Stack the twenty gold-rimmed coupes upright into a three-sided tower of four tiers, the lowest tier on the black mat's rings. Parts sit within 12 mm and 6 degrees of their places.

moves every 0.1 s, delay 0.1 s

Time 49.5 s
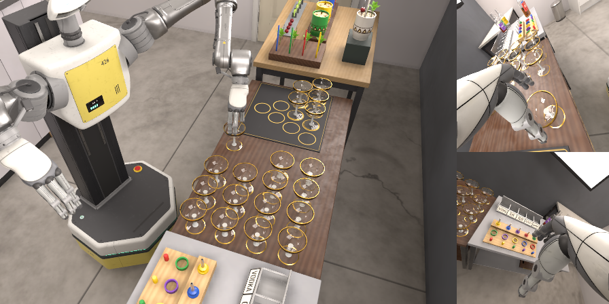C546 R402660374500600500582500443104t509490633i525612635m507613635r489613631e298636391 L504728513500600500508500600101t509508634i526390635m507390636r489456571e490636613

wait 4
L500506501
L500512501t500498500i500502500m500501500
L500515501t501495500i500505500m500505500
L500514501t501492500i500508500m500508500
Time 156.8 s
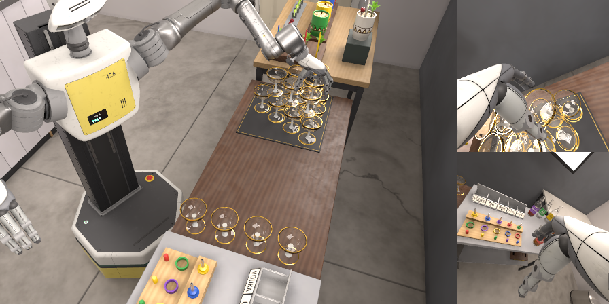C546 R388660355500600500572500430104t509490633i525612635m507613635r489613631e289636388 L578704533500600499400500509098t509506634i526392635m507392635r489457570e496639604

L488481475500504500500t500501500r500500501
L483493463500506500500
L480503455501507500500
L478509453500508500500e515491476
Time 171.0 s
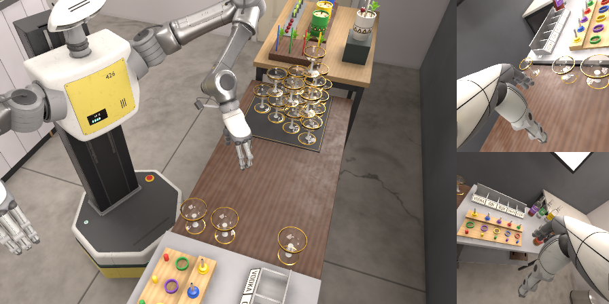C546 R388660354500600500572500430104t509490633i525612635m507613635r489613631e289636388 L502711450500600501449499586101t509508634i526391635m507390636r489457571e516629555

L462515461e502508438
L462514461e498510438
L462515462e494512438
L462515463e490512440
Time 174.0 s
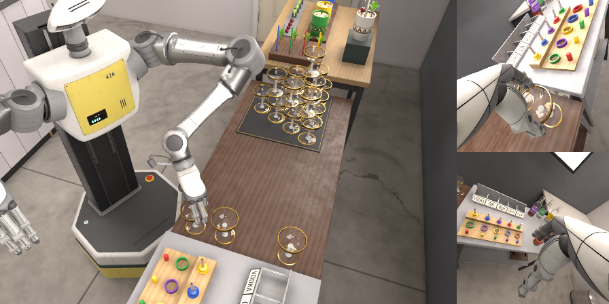C546 R388660354500600500572500430104t509490633i525612635m507613635r489613631e289636388 L470735416500600500448500586081t511497634i525400636m507399636r489457570e512648498

L500493502t500489500i500506500m500507500r500500497
L501484502t500489500r500500497e498484503
L501469502t500489500r500500497
L502455503t500489500r500499497
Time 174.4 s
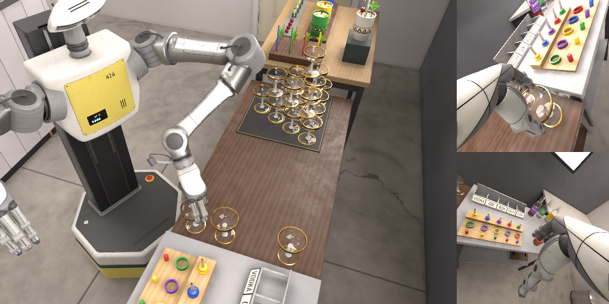C546 R388660354500600500572500430104t509490633i525612635m507613635r489613631e289636388 L470733416500600500448500585079t511496634i526401636m507400636r490457566e512645499

L505447508t500489500r500499497
L510446513t500489500r500499497e497459528
L516450520t500489500e498462536
L522455526t500489500r500499498e500469544
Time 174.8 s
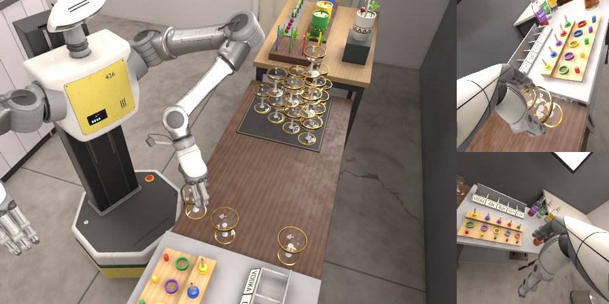C546 R388660354501600500572500430104t509490633i525612635m507613635r489613631e288636388 L472713419500600499448501586079t511496634i526402636m507400636r489456562e511630508

L526462532t500489500e503478550
L530468536t500489500r499498499e504485554
L533476540501500500500t500489500e504492557
L534483543t500489500e503498558
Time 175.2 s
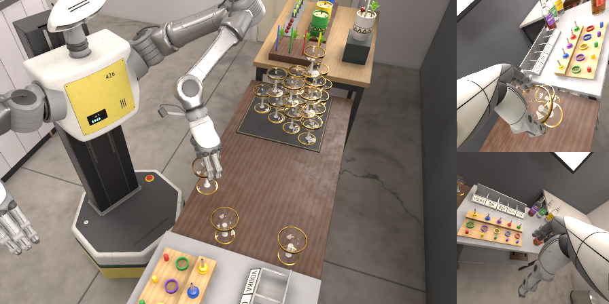C546 R388660354501600500572500431104t509490633i525612635m507613635r489613631e289636388 L483697431500600499448501586079t511496634i526402636m507400636r489454560e512620529

L534487544t500488500e501502559
L534489544t500488500e498505558
L533491545t500489500e495508558
L533492546t499489500e491510557
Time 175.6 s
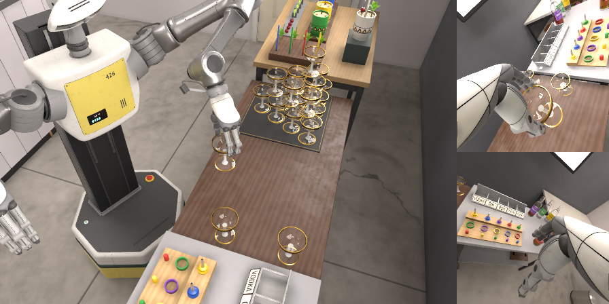C546 R388660355501600500572500431104t509490633i525612635m507613635r489613631e288636388 L497691449500600500448500586079t511496634i526402636m507400636r489453560e512620555

L532492547t499489500e488511555
L531491546t499489500
L531491546t499489500
L531491547t499489500
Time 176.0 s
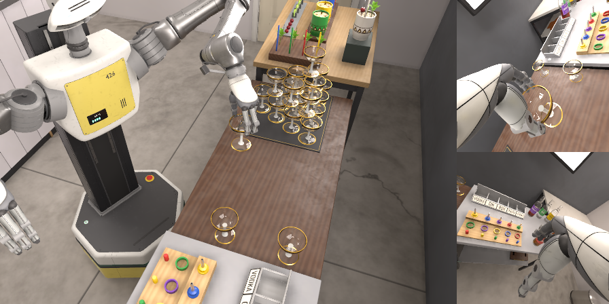C546 R388660355501600500572500431104t509490633i525612635m507613635r489613631e288636388 L511688468500600499448500586079t511496634i526402636m507400636r489453560e506625579

L530491547t499488500
L529491547t499488500i499505500
L529491548t499488500
L528491548t499489500
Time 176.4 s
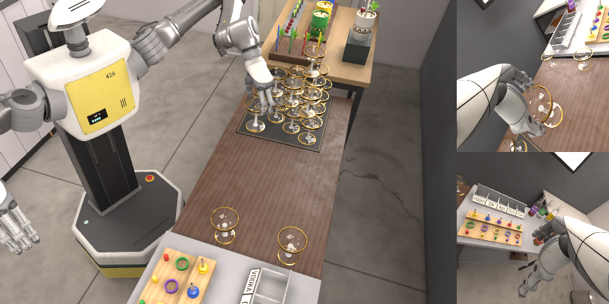C546 R388660355501600500572500430104t509490633i525612635m507613635r489613631e289636388 L523684488500600499448500586079t511496634i526402636m507400636r489453560e498633599

L528490548t499489500
L527491548t499489500
L526491549t499488501e483518521
L526491549t499488501
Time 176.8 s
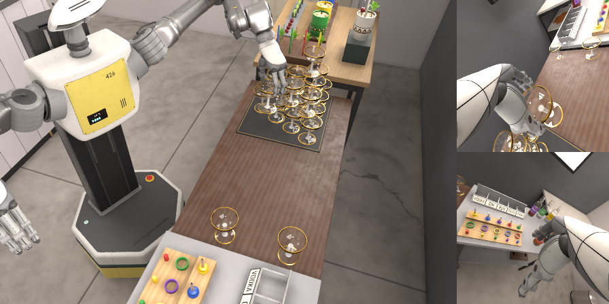C546 R388660355500600500572500430104t509490633i525612635m507613635r489613631e289636388 L535681508500600499448500586079t511496634i525402635m507400636r489453560e488640612

L526490549t499488500
L525491550t499488500
L524491550t499489500
L523492550t499489500e492509507
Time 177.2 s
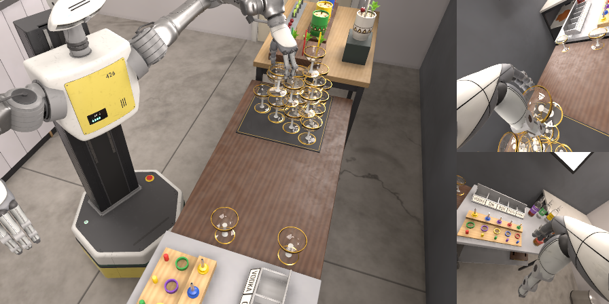C546 R388660355500600500572500430104t509490633i525612635m507613635r489613631e289636388 L546678529500600499448500586079t511496634i525402635m507400636r489453560e481647619

L523493550501500500500t499489500e495510505
L522495550t499489500
L520500547t499489500
L517504542t499489500
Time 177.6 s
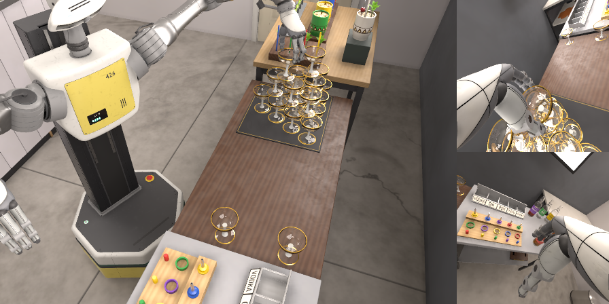C546 R388660355500600500572500430104t509490633i525612635m507613635r489613631e289636388 L556675551500600499449500586079t511496634i525402635m507400636r489453560e477651622

L511508528t499489500
L505511513t499489500
L501507504t499488500
Lt499488500
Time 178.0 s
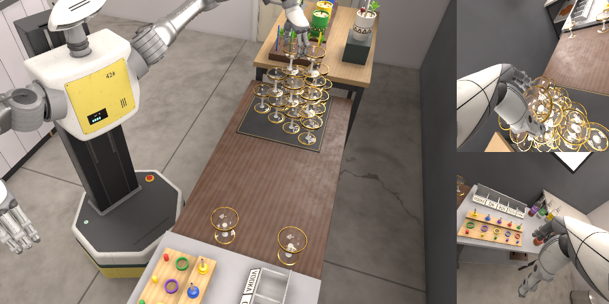C546 R388660355500600500572500430104t509490633i525612635m507613635r489613631e289636388 L561679563499600500448500586079t511496634i525402635m507400636r489453560e476652623

Lt499489500
Lt499489500
L499499500t499489500
Lt499489500
L498501500500500499500t499489500
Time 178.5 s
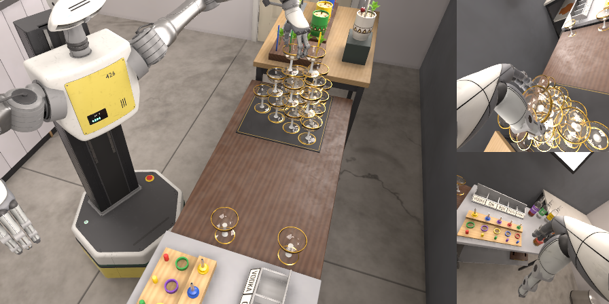C546 R388660355500600500572500430104t509490633i525612635m507613635r489613631e289636388 L561680564500600500448500586079t511496634i525402635m507400636r489453560e475652624

L497506499500500497500t499489500
L496509499500500497500t499489500e497508503
L497509499500500498500t498489500
L498507499t499494500i500503500m500503499
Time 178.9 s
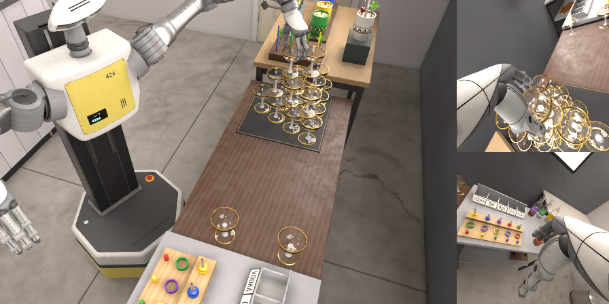C546 R388660355500600500572500430104t509490633i525612635m507613635r489613631e289636388 L561682563502600500448501586079t511496634i525402635m507400636r489453560e474654625

L499505500t500499500i500500501m500501500
Lt500501500i500499500m500499500
Li500499500
Lt500501500m500499500
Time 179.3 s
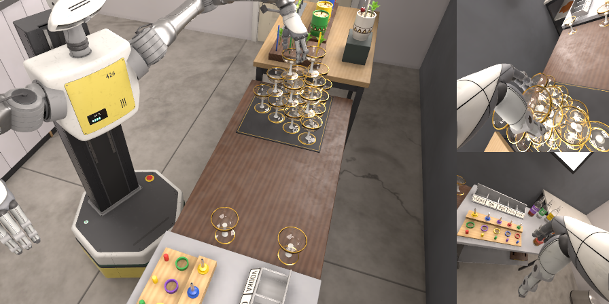C546 R388660355500600500572500430104t509490633i525612635m507613635r489613631e289636388 L561684563503600500448501586082t511498634i526400636m507399636r489453560e473655625

L499500501t500501500i500498500m500498500
Lt499505500i500495500m500495500
Lt499506500i500494500m500495500r500502505
L498499500m500497500r501503507
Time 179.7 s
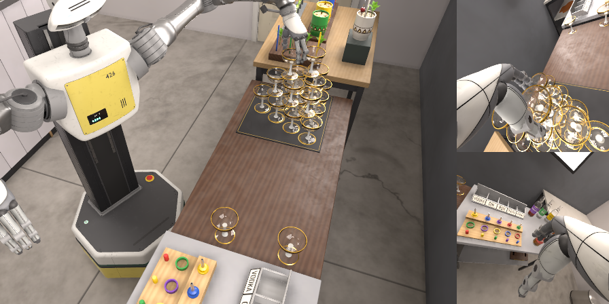C546 R388660355500600500572500430104t509490633i525612635m507613635r489613631e289636388 L561685563503600500448501586089t510501634i526397636m507396636r489453560e473655625

L497499499r501502508
Lr500501506
Lr500500504
hold
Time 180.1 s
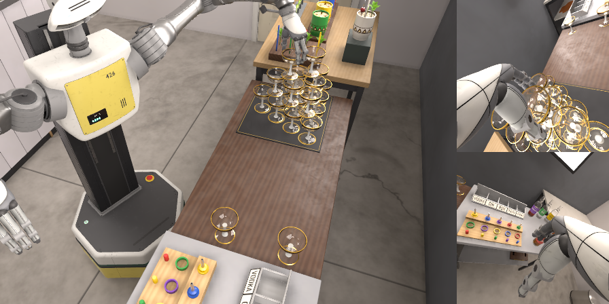C546 R388660355500600500572500430104t509490633i525612635m507613635r489613631e289636388 L560685563503600500448501586094t510504634i526394635m507394636r489456569e473655625

hold
L500491501500500501500
L500482501t500502500i500498500m500498500
L498473495500500502500t499503500i500496500m500496500
L494469486500499502500i500497500
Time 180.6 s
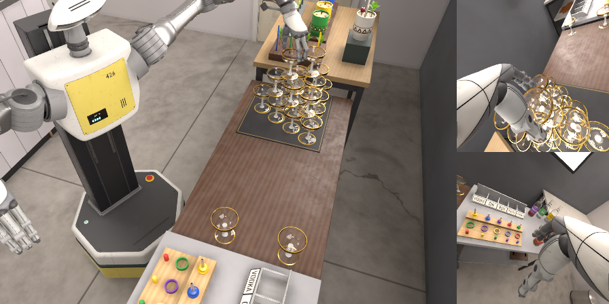C546 R388660355500600500572500430104t509490633i525612635m507613635r489613631e289636388 L560682563502600500448501586095t510505634i526393635m507394636r489456571e474654625

L487475472500498501500
L481487460500498500500r500500501e507495495
L478499453500497500500e507496495
L478507451500496500500e508495494
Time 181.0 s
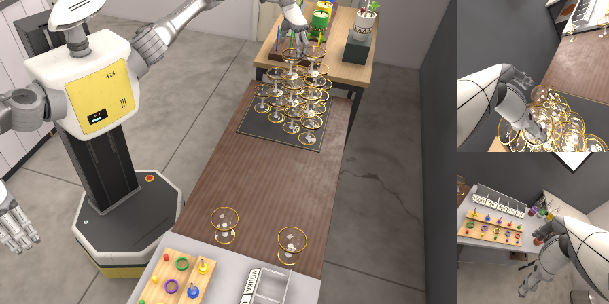C546 R388660355500600500572500430104t509490633i525612635m507613635r489613631e289636388 L556672552501600501446500584101t509507634i526390635m507390636r489456571e477651622

L478513452499496500500
L478516453499496500500
L478518453499496500500
L478518453499496500500
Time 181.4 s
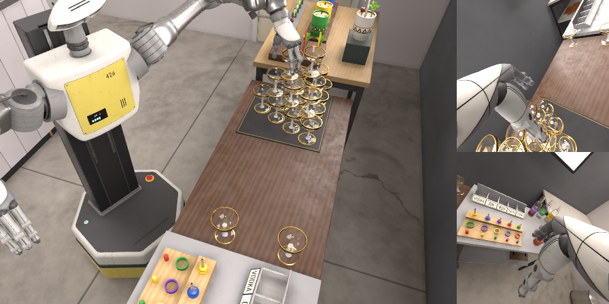C546 R388660355500600500572500430104t509490633i525612635m507613635r489613631e289636388 L547677531500600501441500581101t509508634i526390635m507390636r489456572e481647619

L479518453499496500500
L479518453499496500500
L479519453499496500500
L479519454499496500500
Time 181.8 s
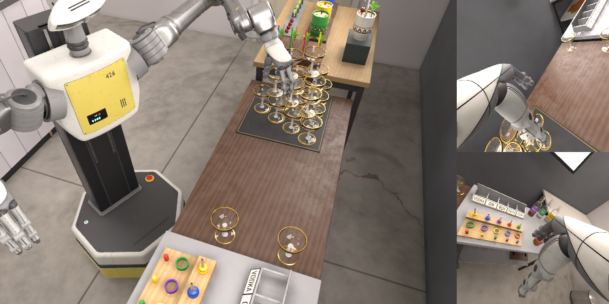C546 R388660355500600500572500430104t509490633i525612635m507613635r489613631e289636388 L539685511500600501436500577101t509508634i526390635m507390636r489456572e488641612

L479518454499495500500
L479518453499495500500
L478518453500496500500e528484454
L479518454500496500500e526485450
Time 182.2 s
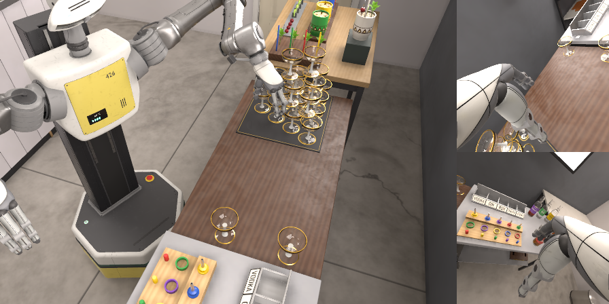C546 R388660355500600500572500430104t509490633i525612635m507613635r489613631e289636388 L530693491500600501431500573101t509508634i526390635m507390636r489456572e499635598

L479517454499495500500e525488446
L479519454499495500500e524493443
L479518453499495500500e521494438
L479518454499495500500
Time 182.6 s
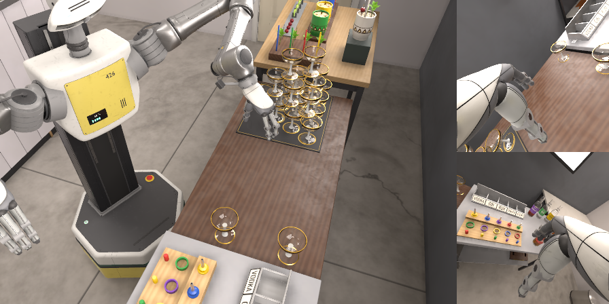C546 R388660355500600500572500430104t509490633i525612635m507613635r489613631e289636388 L522701471500600501427499568101t509508634i526390635m507390636r489456572e510629575

L479517454499496500500
L479518454499496500500
L479518454499496500500
L479518454500496500500e502507436
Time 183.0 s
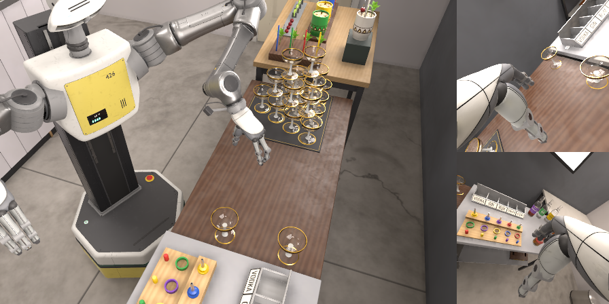C546 R388660354500600500572500430104t509490633i525612635m507613635r489613631e289636388 L513709450500600501422500563101t509508634i526390635m507390636r489456572e517629549

L480518454500496499500e497507436
L479518454499496499500e494510439
L479518454499496500500e492514443
L480518455499496500500e488515444
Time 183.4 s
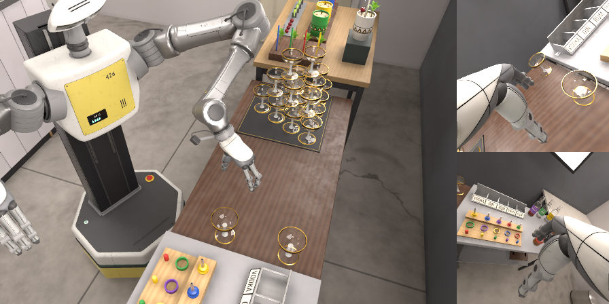C546 R388660354500600500572500430104t509490633i525612635m507613635r489613631e288636388 L505717430500600501419499558101t509508634i526390635m507390636r489456572e516633522

L481518457499497500500e486516449
L483516461499498500500e485516455
L488513472499498499500
L493508484
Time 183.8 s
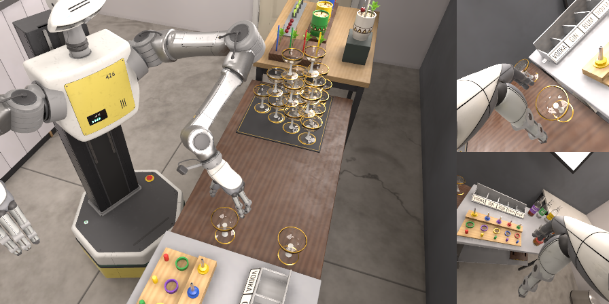C546 R388660354500600500572500430104t509490633i525612635m507613635r489613631e288636388 L497725411500600501416499554101t509508634i526390635m507390636r489456572e510639500

L497504494
hold
hold
hold
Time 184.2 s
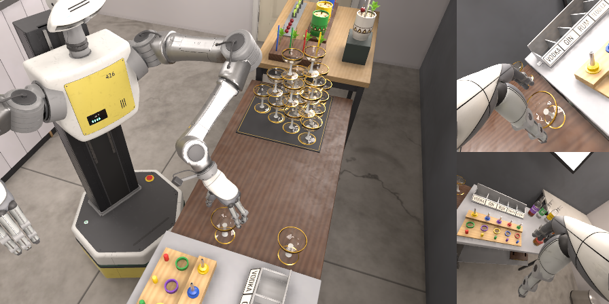C546 R388660355500600500572500430104t509490633i525612635m507613635r489613631e288636388 L495728406500600501415500553101t509508634i526390635m507390636r489456572e508641495

hold
hold
L501499502
L501499503
hold
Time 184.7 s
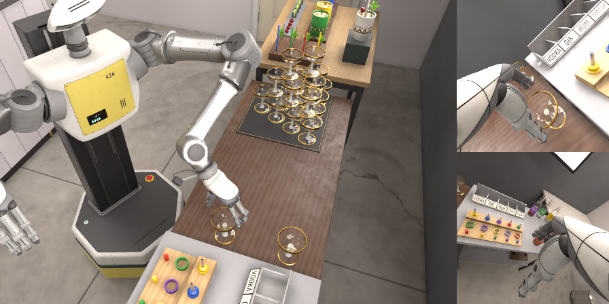C546 R388660354500600500572500430104t509490633i525612635m507613635r489613631e288636388 L495728406501600500415500553101t509508634i526390635m507390636r489456572e509641495

hold
hold
L500506501500500501500
L500512501t500498500i500502500m500501500
L500515501t501495500i500505500m500505500
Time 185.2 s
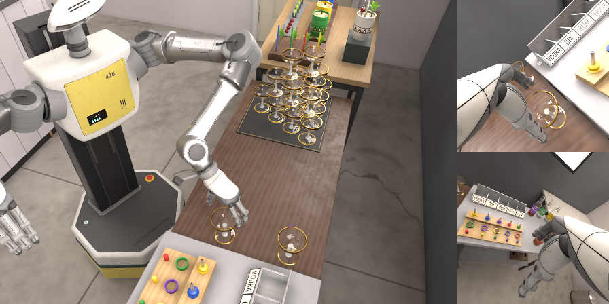C546 R388660354501600500572500430104t509490633i525612635m507613635r489613631e288636388 L495729407500600500415500553101t509508634i526390635m507390636r489456572e509642495

L500514501t501492500i500508500m500508500
L500511501t502491500i500510500m500510500
L500507501t502490500i500510500m500511500
Lt500498500i500501500m500501500
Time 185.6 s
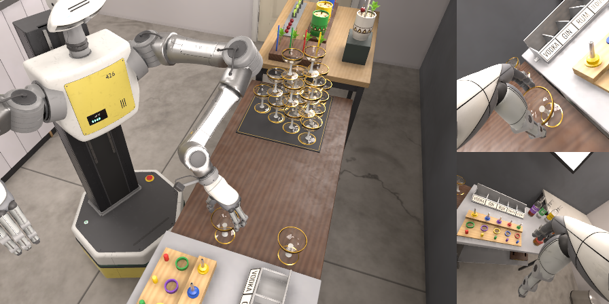C546 R388660354500600500572500430104t509490633i525612635m507613635r489613631e288636388 L495735406500600501415499553085t510499634i526399636m507398636r489456572e509647494

Lt500494501i500500501m500501500r500500498
Lt500489501i499502501m500502500r500500497
Lt500487501i499505501m500505500r500500497
L500499502t500488500i499506500m500507500r500500497
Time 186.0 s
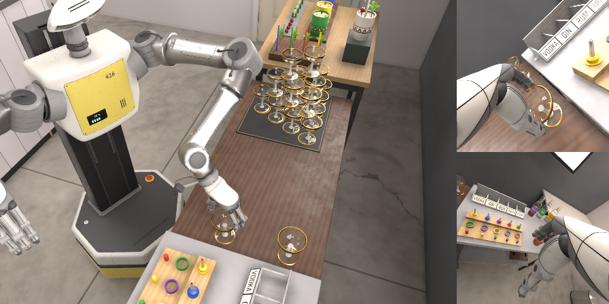C546 R388660354501600500572500430104t509490633i525612635m507613635r489613631e288636388 L495736406500600500415499553080t511496634i526400636m507400635r489456570e510647494

L501493504t500489500i500506500r500500497e499494501
L503485508499499500500t500490500r500500497e501488507
L510473517t499489500r500500497e505482518
L516466529500498500500t499489500r500499497e510477532
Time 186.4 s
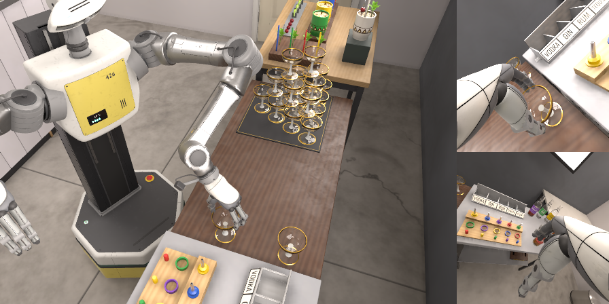C546 R388660354500600500572500430104t509490633i525612635m507613635r489613631e288636388 L496733407500600500415500553079t511496634i526401636m507400636r489456566e510644495

L522465538500497500500t499489500r500499497e511476540
L524468542500496500500t499489500r500499497e511478545
L526471544500496500500t499489500r500499497e509481547
L527473546501496500500t499489500e507483549
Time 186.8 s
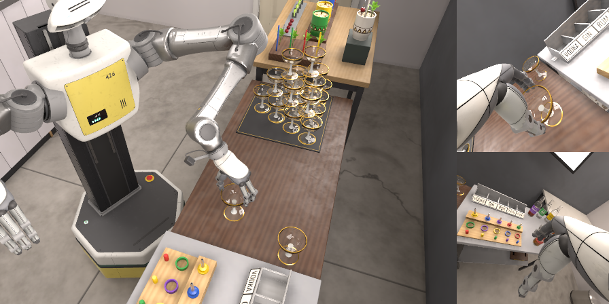C546 R388660355501600500572500431104t509490633i525612635m507613635r489613631e288636388 L504720422500600499413500549079t511496634i526402636m507400636r489455562e514635512

L527475547501496500500t499489500r500499499e505486551
L527477547501496500500t499489500e503488552
L528478548500495500500t499489500e500490552
L528478548500495500500t499488500
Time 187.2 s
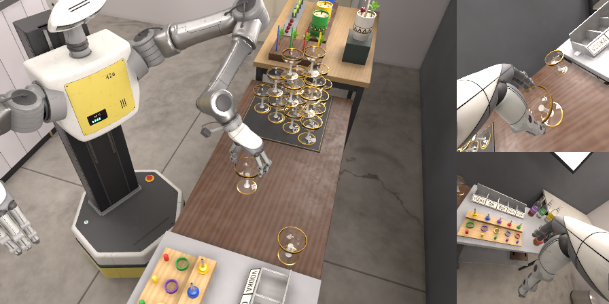C546 R388660354501600500572500430104t509490633i525612635m507613635r489613631e288636388 L515709441500600499410501544079t511496634i526402636m507400636r489454560e516629534

L528479548501495500500t499488500
L528480548501495500500t499488500
L528480547501495500500t499489500
L528480548500494500500t499489500e487499547
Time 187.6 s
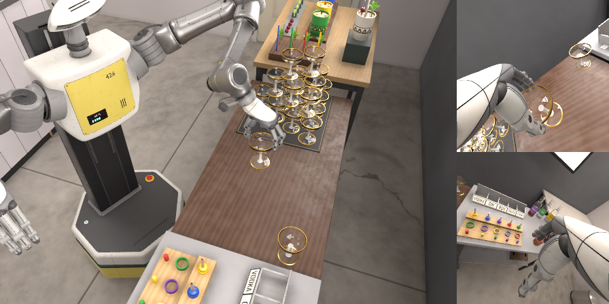C546 R388660355501600500572500430104t509490633i525612635m507613635r489613631e288636388 L527701461500600499407500538079t511496634i526402636m507400636r489454560e514627558

L528480548500494500500t499489500
L527481548501495500500t499488500
L527482548501495500500t499488500
L528482548501494500500t499488500
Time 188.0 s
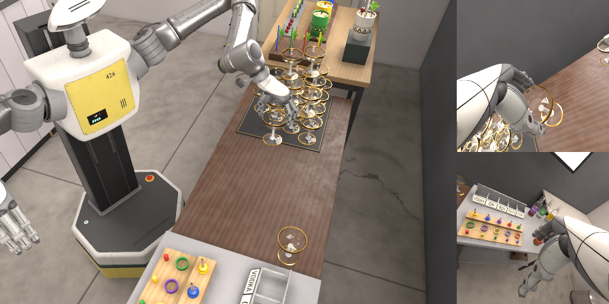C546 R388660355501600500572500430104t509490633i525612635m507613635r489613631e288636388 L538693481500600499405500530079t511496634i526402636m507400636r489454560e508628579

L528482548500494500500t499489500
L528482547500495499500t499489500
L528483548501495499500t499489500
L528484549501495500500t499488500
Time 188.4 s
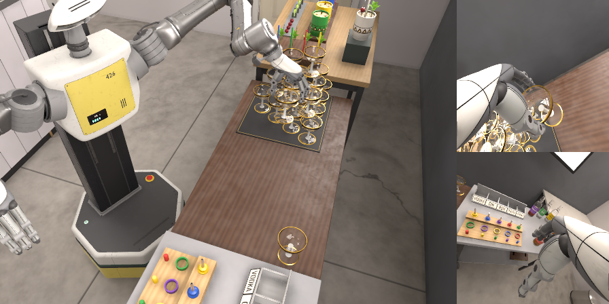C546 R388660355500600500572500430104t509490633i525612635m507613635r489613631e289636388 L550686501500600499403500523079t511496634i526402636m507400636r489454560e501633595

L528485548500495500500t499488500
L528485548500495499500t499488500
L528487549501495499500t499489500
L528489549501496500500t499489500
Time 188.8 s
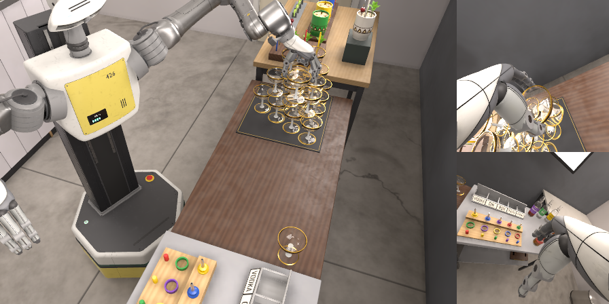C546 R388660355500600500572500430104t509490633i525612635m507613635r489613631e289636388 L562680521500600499401500516079t511496634i526402636m507400636r489454560e494637605

L526494547500496500500t499489500
L524498543500496499500t499488500
L517504530t499488500
L509508517t499489500
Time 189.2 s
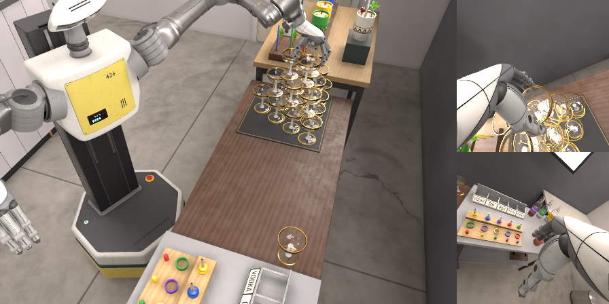C546 R388660355500600500572500430104t509490633i525612635m507613635r489613631e289636388 L574677541499600499400500510079t511496634i526402636m507400636r489454560e489640611

L503506506t498489500e501504501
Lt498489500
L498498500500499499500t498488500
Lt498488500
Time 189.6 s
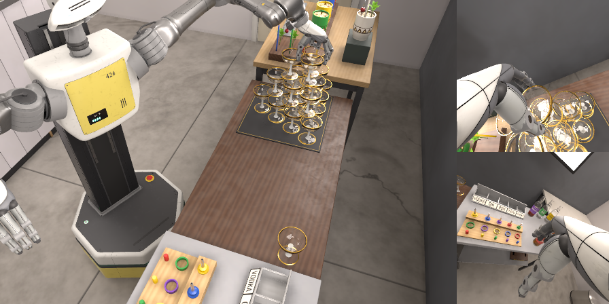C546 R388660355500600500572500431104t509490633i525612635m507613635r489613631e289636388 L577679545500600499400500509079t511496634i526402636m507400636r489454560e488641612

Lt498489500
Lt498489500
Lt498489500
L499498499t498488500
L498498499t498488500
Lt498489500
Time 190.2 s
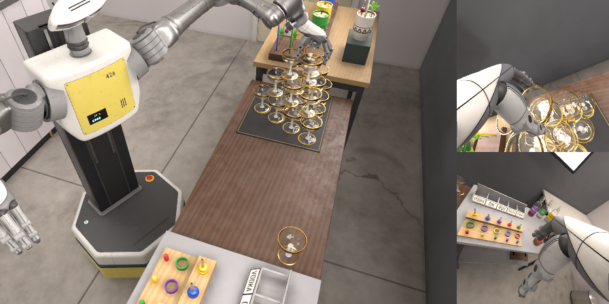C546 R388660355500600500572500430104t509490633i525612635m507613635r489613631e289636388 L576680545500600500400500508079t511496634i526402636m507400636r489454560e488641612

Lt498489500
L499499500t498489500
Lt498488500
L499501500501500500500t498488500
L499505500503500501500t498489500
L499508500503500501500t498489500
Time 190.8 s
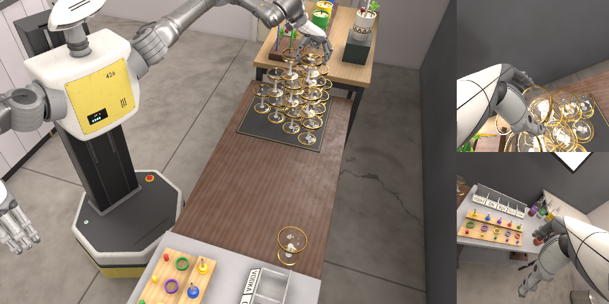C546 R388660355500600500572500430104t509490633i525612635m507613635r489613631e289636388 L576680545500600500400500508079t511496634i526402636m507400636r489454560e488641612

L499509500t498489500
L499508501t499494500i500502500m500503500
L499505501t500499500i500500501m500501500
Lt500501500i500499500m500499500
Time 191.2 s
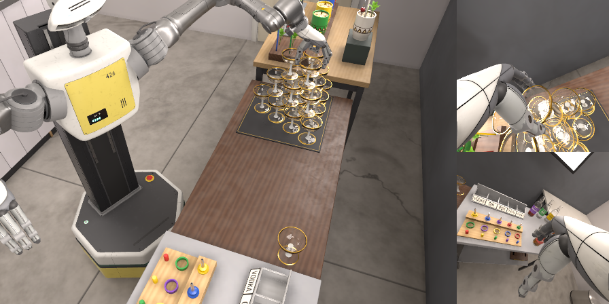C546 R388660355500600500572500430104t509490633i525612635m507613635r489613631e289636388 L576684545499600503400499508079t511496634i526401636m507400636r489454560e489641611

Lm500499500
L499500500t500501500i500499499m500499500
Lt500501500i500498500m500498500
Lt499505500i500495500m500495500
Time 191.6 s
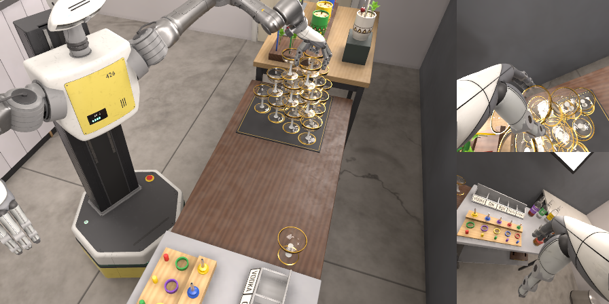C546 R388660355500600500572500430104t509490633i525612635m507613635r489613631e289636388 L576685545499600503400499508083t511498634i526400636m507399636r489454560e489641611

L499498501t499506500i500495500r500502505
L499492502499501500500t499504500r500501506
L498485501498501499500r500501507
L497479496t499503500i500496500m500496500r500501506
